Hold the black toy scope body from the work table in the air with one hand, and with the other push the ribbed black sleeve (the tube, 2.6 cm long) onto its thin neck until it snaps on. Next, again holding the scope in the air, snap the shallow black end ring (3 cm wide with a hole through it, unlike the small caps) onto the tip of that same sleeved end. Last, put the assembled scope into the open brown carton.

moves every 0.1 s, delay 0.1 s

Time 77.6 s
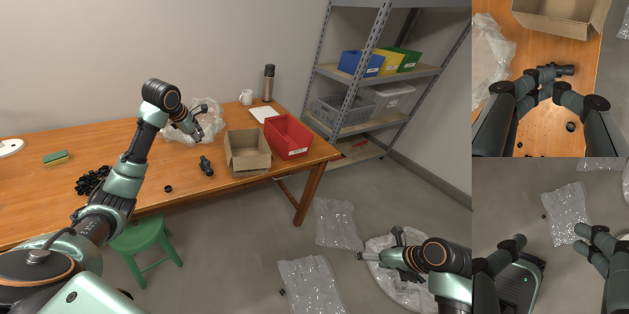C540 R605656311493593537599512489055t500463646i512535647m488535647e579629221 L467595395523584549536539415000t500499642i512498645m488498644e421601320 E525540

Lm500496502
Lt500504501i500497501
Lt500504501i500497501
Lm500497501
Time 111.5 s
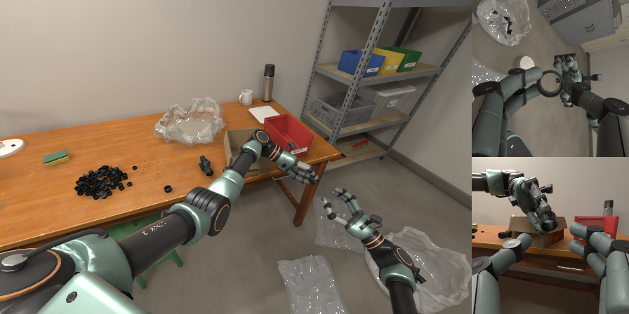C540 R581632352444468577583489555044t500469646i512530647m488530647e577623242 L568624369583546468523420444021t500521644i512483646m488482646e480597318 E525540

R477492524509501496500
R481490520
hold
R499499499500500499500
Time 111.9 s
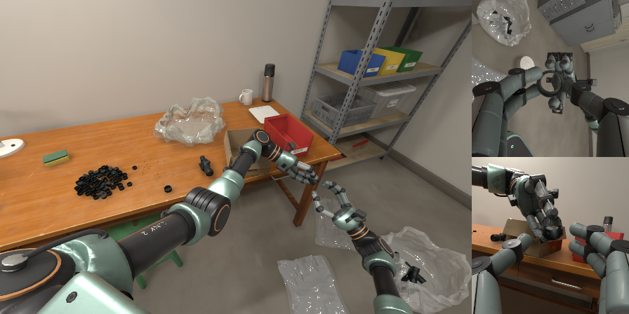C540 R575630359444464574583482553044t500469646i512530647m488530647e575619250 L568624369583546468523420444021t500521644i512483646m488482646e481597317 E525540

hold
R500499499
hold
Lm500529485
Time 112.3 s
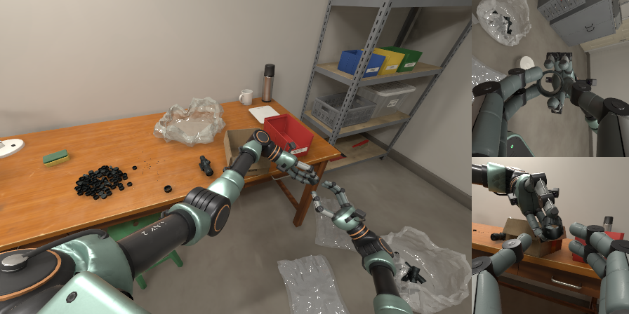C540 R575630360444464574582481553044t500469646i512530647m488530647e575619251 L568624369583546468523420444021t500521644i512483646m488482646e480597317 E525540

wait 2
R500498498 L499498498
L498498497
R499498498
L499499498
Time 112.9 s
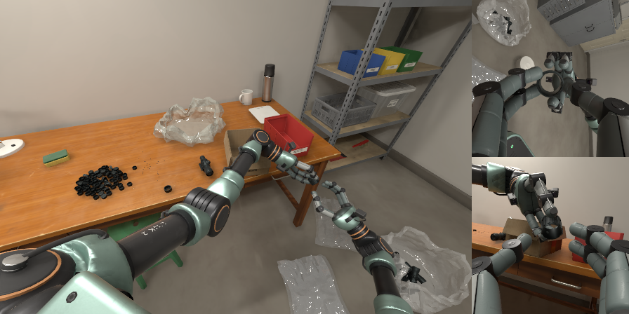C540 R575630359443464574582481553044t500469646i512530647m488530647e575619250 L567624369583546468523420444021t500521644i512483646m488482646e480598317 E525540

hold
hold
R495496503500499500500
R491494508
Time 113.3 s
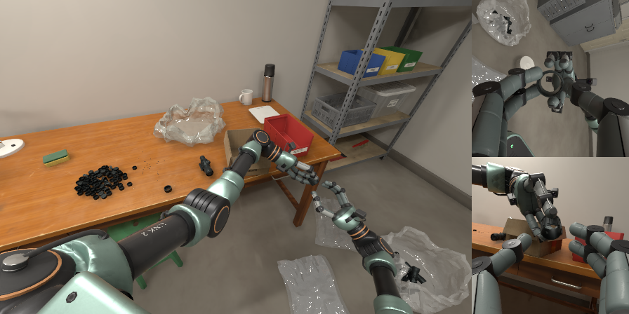C540 R575630359443464574582481553044t500469646i512530647m488530647e575619250 L567624369583546468523420444021t500521644i512483646m488482646e480598317 E525540

R489493510500499500500
R491494509
R492494507
R494495505
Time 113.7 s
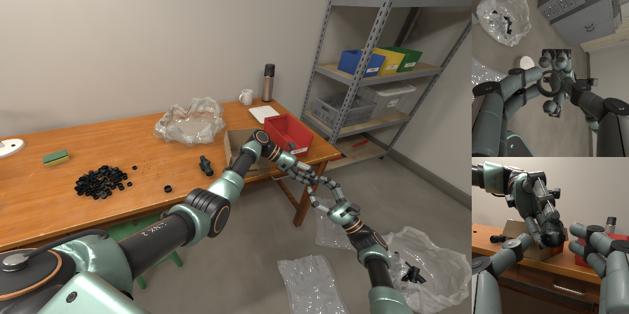C540 R571628364443464574582481554044t500469646i512530647m488530647e574617254 L567624369583546468523420444021t500521644i512483646m488482646e480598317 E525540

R497497502
R499498500
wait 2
Rt500505500i500494500m500494500
hold
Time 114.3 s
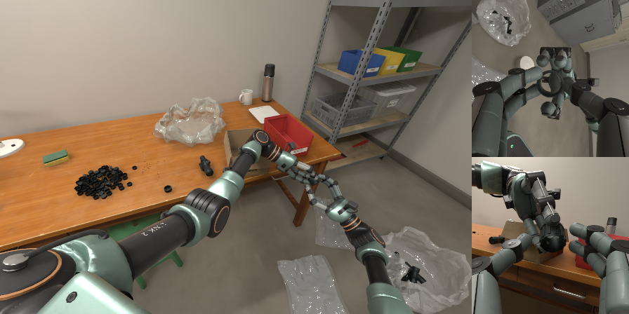C540 R570627365443464574582481554044t500469646i512530647m488530647e574616255 L567624369583546468523420444021t500521644i512483646m488482646e480598317 E525540

Rt500505500
Rt500505500i500494500m500494500
Rt500505500i500494500m500494500
Rt500505500i500494500m500494500
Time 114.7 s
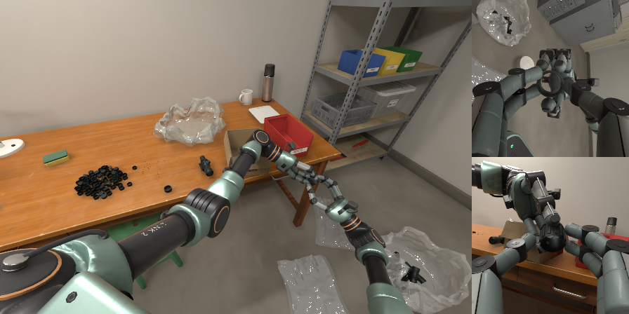C540 R570627365443464574582481554032t500475646i512524647m488523647e574616255 L567624369583546468523420444021t500521644i512483646m488482646e480598317 E525540

Rt500505500i500499500m500498500
Rt500501499i500498499m500498499 Lt500468484
Rt500514495i500487496m500488496
Rt500527487i500476491m500477491
Rt500535480i500469486m500470486
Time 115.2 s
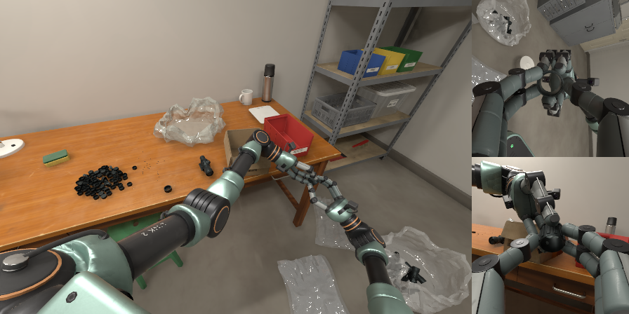C540 R570627365443464574582481554023t500480645i512520647m488519647e574616255 L567624368583546468523420444021t500521644i512483646m488482646e480598317 E525540

hold
Rt500534480
Rt500531483i500471487m500473488
Rt500526487i500475490m500477490
Rt500524489i500477491m500479491
hold
Lt500483494i500515495m500516494
Lt500500501i500501500m500501500
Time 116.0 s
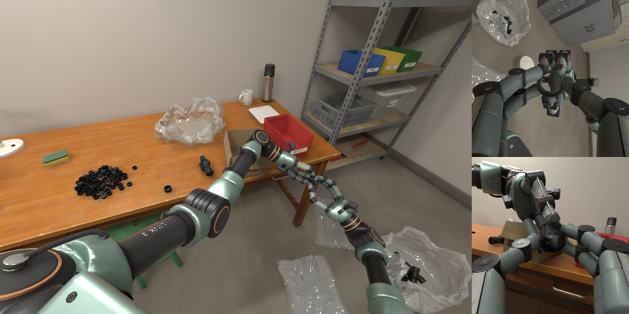C540 R570627365443464574582481554021t500481645i512520647m488518647e574616255 L567624368583546468523420444021t500521644i512483646m488483646e480598317 E525540

Rt500528486i500474489m500476490 Lt500501500i500499500m500499500
Rt500526487i500476490m500478490 Lt500502500i500497500m500497500
Rt500525488m500478491 Lt500503499i500497500m500496500
Rt500524489i500477491m500479492 Lt500508500i500489500m500490500
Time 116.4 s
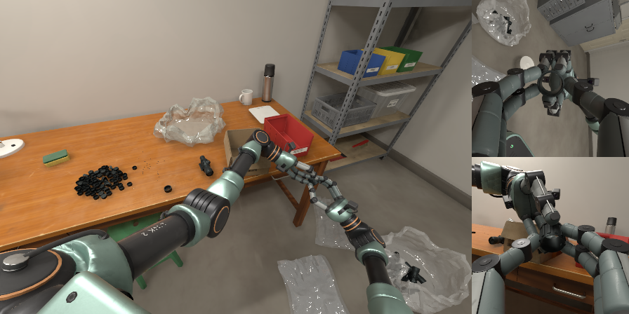C540 R570627365443464574582481554021t500481645i512520647m488518646e574616255 L567624369583546468523420444026t500524645i512481646m488480647e480598317 E525540

Lt500510500i500489500m500489500
Lt500506501
hold
Li500498500
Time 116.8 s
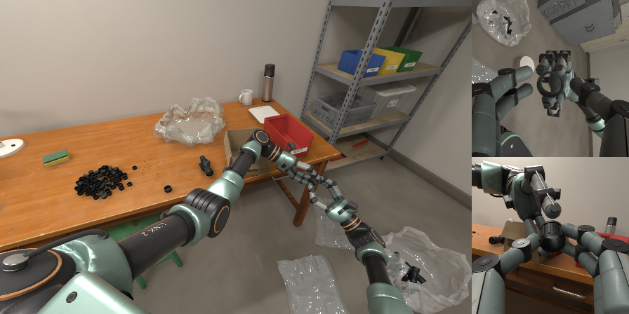C540 R570627365443464574582481554021t500481645i512520647m488518647e574616255 L567624369583546468523420444045t500533645i512471647m488470647e480598317 E525540

hold
hold
L495494504
L486486513
L477479520504502500500
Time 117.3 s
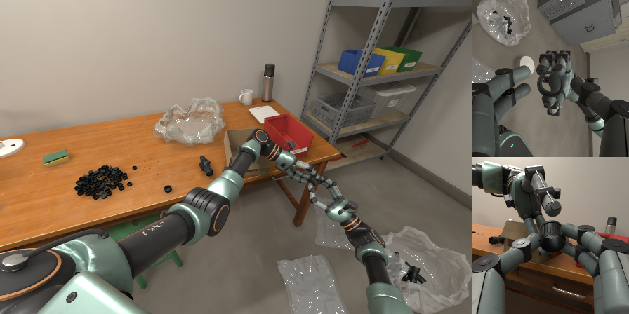C540 R570627365443464574582481554021t500481645i512520647m488518647e573616255 L565622371583546469523420444047t500533646i512469647m488468647e479596319 E525540

L471476522509504501500
L469477521514506502500
L467479518517508503500
L468483514517509503500
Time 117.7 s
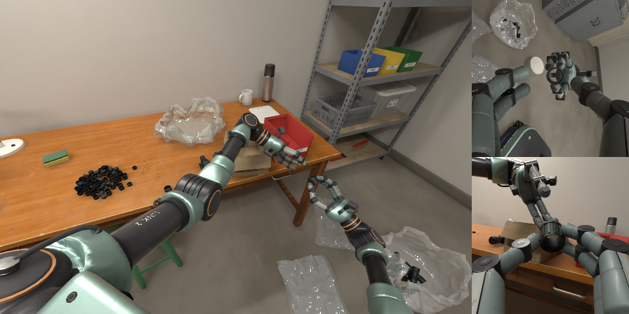C540 R570627365443464574582481554021t500481645i512520647m488518647e574616255 L553613380579553471520432430047t500533646i512469647m488468647e474591325 E525540

L467485514518510503500
L467488512517510503500
L465489512517510504500
L465490511517510504500
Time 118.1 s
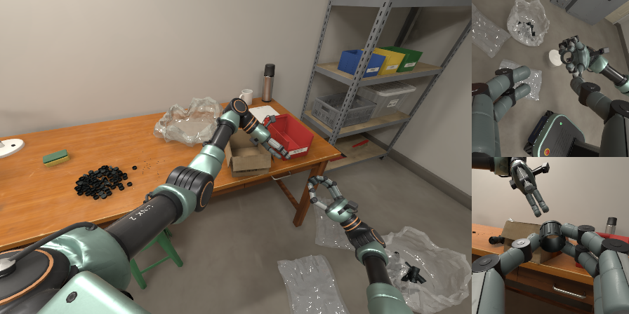C540 R570627365443464574582481554021t500481645i512520647m488518647e574616255 L541609386574562474512450414047t500533646i512469647m488468647e470589327 E525540

L465492510517510504500
L466494509516510504500
L465495508516510504500
L465496507516511504500
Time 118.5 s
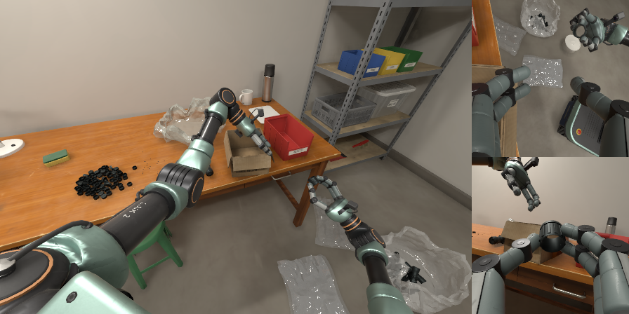C540 R570627365443464574582481554021t500481645i512520647m488518647e574616255 L527607391567571480501472404047t500533646i512469647m488468647e464588330 E525540

L465498507516511504500
L466499507515511505500
L466501506515511505500
L466502505515511506500
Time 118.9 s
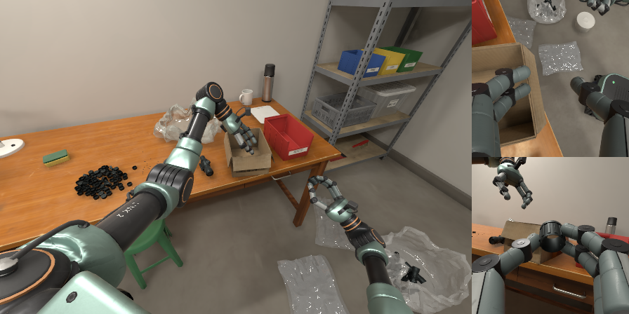C540 R570627365443464574582481554021t500481645i512520647m488518647e574616255 L511606395559580488485496401047t500533646i512469647m488468647e456590331 E525540

L465503505516512506500
L468503504515512506500
L469505504515511506500
L469507504515511507500
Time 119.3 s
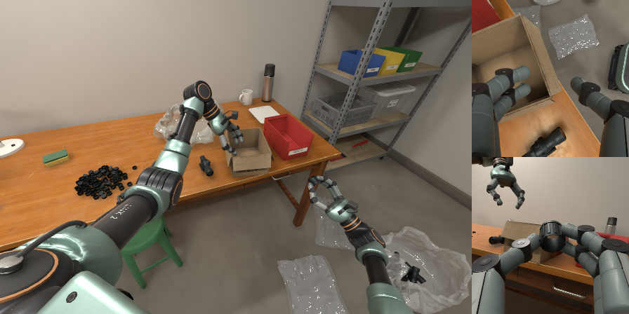C540 R571627365443464574582481554021t500481645i512520647m488518647e574616255 L498608397552585496470514405047t500533646i512469647m488468647e450592330 E525540

L470508503514511507500
L472509503514512507500
L473509503514512507500
L474511502514512508500
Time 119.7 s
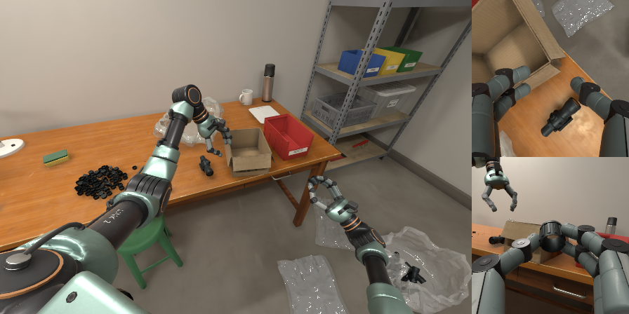C540 R571627365443464574582481554021t500481645i512520647m488518647e574616255 L486612400544589506454529416047t500533646i512469647m488468647e443596328 E525540

L474513502514511509500
L477514501513511509500
L478515501513511509500
L481516501513511509500
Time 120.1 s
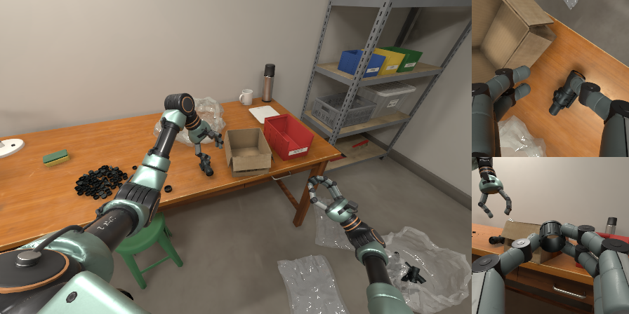C540 R571627365443464574582481554021t500481645i512520647m488518647e574616255 L476618401535592518437537432047t500533646i512469647m488468647e435600324 E525540

L482517501513511510500
L484518501513511511500
L486521501513511511500
L489520500511510510500
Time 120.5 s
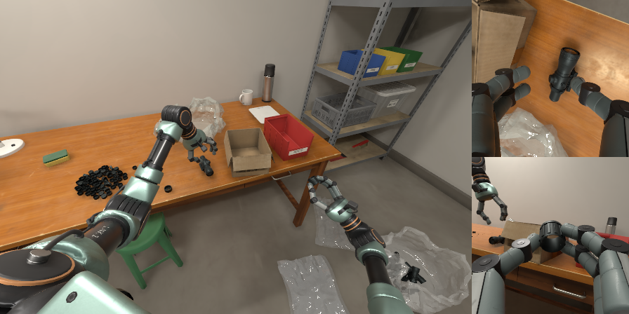C540 R571627365443464574582481554021t500481645i512520647m488518647e574616255 L468626403526592530422538450047t500533646i512469647m488468647e429606319 E525540

L492516500509508509500
L496511500507505506500
hold
L500500499
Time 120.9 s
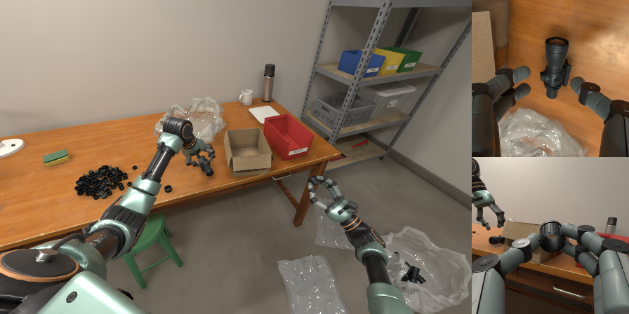C540 R571627365443464574582481554021t500481645i512520647m488518647e574616255 L465632404520590538414535463047t500533646i512469647m488468647e426610313 E525540

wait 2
L503515502500500501500
L505530505500501501500
L506534505
L504525505500500500500
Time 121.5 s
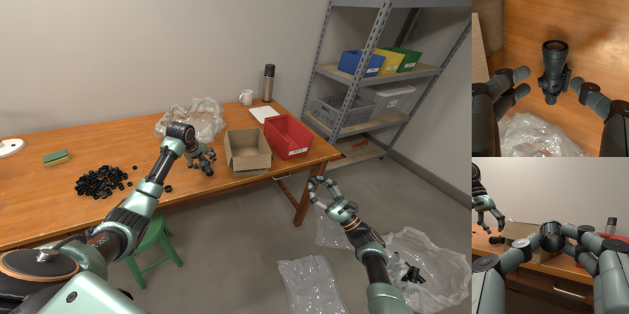C540 R571627365443464574582481554021t500481645i512520647m488518647e574616255 L466639405519590538413534463047t500533646i512469647m488468647e429612312 E525540

L502516503
L501509502
hold
hold
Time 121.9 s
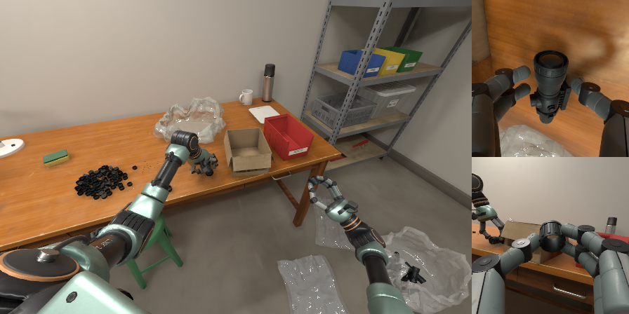C540 R571627365443464574582481554021t500481645i512520647m488518647e574616255 L467647407519591538413534463047t500533646i512469647m488468647e431614311 E525540

hold
hold
Lt500496500i500504500m500504500
Lt500495500i500505500m500505500
